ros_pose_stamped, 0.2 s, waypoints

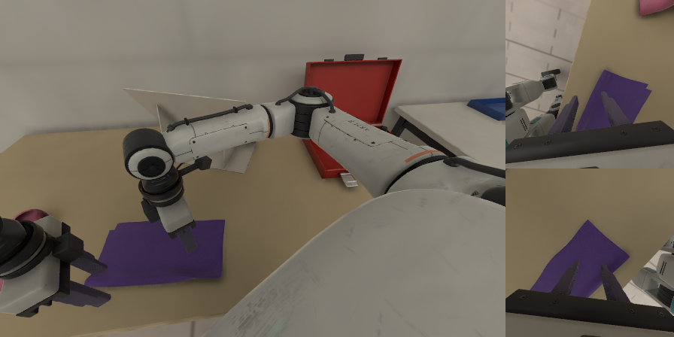R 397 -49 66, -1 4 -100, -100 6 1, 52. L 412 135 67, 0 -4 -100, 100 -6 1, 56. Base. Head -38 45. Camera 134 -50 504, 56 -44 -70, -62 -79 0
right_pose: {position: {x: 0.3971, y: -0.0488, z: 0.0660}, orientation: {x: -0.685, y: 0.728, z: 0.015, w: 0.010}}
right_gripper: {position: 0.0521}
left_pose: {position: {x: 0.4121, y: 0.1346, z: 0.0666}, orientation: {x: 0.728, y: 0.685, z: -0.010, w: 0.014}}
left_gripper: {position: 0.0564}
base: {forward: 0.0000, left: 0.0000, turn_left: 0.000}
head: {pan: -0.663, tilt: 0.778}

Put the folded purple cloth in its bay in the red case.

right_pose: {position: {x: 0.4286, y: -0.0380, z: 0.0649}, orientation: {x: -0.782, y: 0.622, z: 0.022, w: 0.016}}
right_gripper: {position: 0.0715}
left_pose: {position: {x: 0.3985, y: 0.1111, z: 0.0646}, orientation: {x: 0.622, y: 0.783, z: -0.016, w: 0.021}}
left_gripper: {position: 0.0715}
base: {forward: -0.0001, left: 0.0000, turn_left: 0.000}
head: {pan: -0.661, tilt: 0.778}
